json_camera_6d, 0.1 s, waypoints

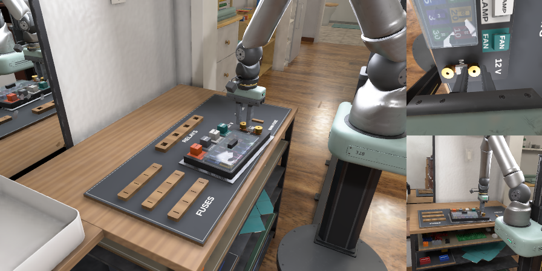R 131 -45 997, 0 87 49, -84 -27 47, 23. Base. Camera 521, 0 -87 -49
{"arm": {"position": [0.131, -0.045, 0.997], "rotation": [-0.537, 0.413, -0.735, -0.843, -0.266, 0.467], "gripper": 0.023}, "base": [0.000, 0.000, 0.000]}

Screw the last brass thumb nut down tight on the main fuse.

{"arm": {"position": [0.131, -0.046, 0.997], "rotation": [-0.621, 0.383, -0.684, -0.784, -0.307, 0.540], "gripper": 0.000}, "base": [0.000, 0.000, 0.000]}
